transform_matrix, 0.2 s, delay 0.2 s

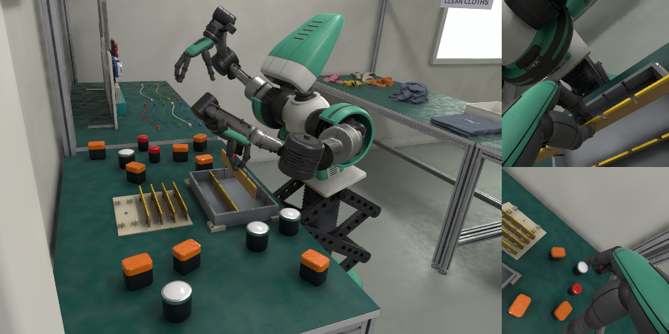R 423 -197 337, 0 0 -100, 100 0 0, 96, tips 15 -12 123, 21 106 124, 4 106 125, -13 107 122, -28 104 102. L 387 77 114, 1 0 -100, 100 -4 1, 0, tips 15 -40 124, 23 -53 126, 6 -54 125, -10 -42 56, -22 -42 51. Camera 864 1050 590, -43 -81 -40, -89 45 5
right matrix: 0.000 1.000 -0.001 0.423 1.000 0.000 0.000 -0.197 0.000 -0.001 -1.000 0.337; gripper: 0.096; thumb: 0.015 -0.012 0.123; index: 0.021 0.106 0.124; middle: 0.004 0.106 0.125; ring: -0.013 0.107 0.122; little: -0.028 0.104 0.102
left matrix: 0.040 0.999 0.008 0.387 0.999 -0.040 -0.005 0.077 -0.005 0.008 -1.000 0.114; gripper: 0.000; thumb: 0.015 -0.040 0.124; index: 0.023 -0.053 0.126; middle: 0.006 -0.054 0.125; ring: -0.010 -0.042 0.056; little: -0.022 -0.042 0.051

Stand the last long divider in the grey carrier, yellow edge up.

right matrix: 0.000 1.000 -0.002 0.423 1.000 0.000 0.000 -0.197 0.000 -0.002 -1.000 0.337
left matrix: 0.088 0.996 0.001 0.381 0.996 -0.088 0.002 0.078 0.002 0.001 -1.000 0.093; thumb: 0.016 -0.050 0.120; index: 0.022 -0.047 0.124; middle: 0.006 -0.050 0.123; little: -0.021 -0.041 0.052
